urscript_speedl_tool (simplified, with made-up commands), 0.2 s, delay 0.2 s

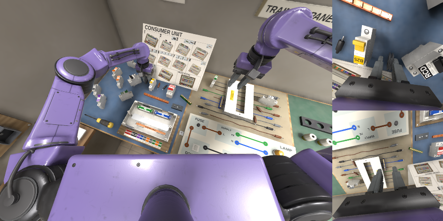R 291 369 305, 0 100 0, -93 0 35, 28. L -131 586 524, 0 100 0, -97 0 24, 27. Base. Head 0 64. Camera 615, 0 90 44, 100 0 0

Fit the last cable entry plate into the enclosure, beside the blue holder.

right: speedl(in_tool([0.000, 0.000, 0.000, 0.00, 0.00, 0.00]), a=5)
right: rq_move(179)
left: speedl(in_tool([0.000, 0.000, -0.030, 0.00, 0.00, 0.00]), a=5)
left: rq_move(254)
set_base([0.000, 0.000, 0.00])
set_head([0.00, 0.00])
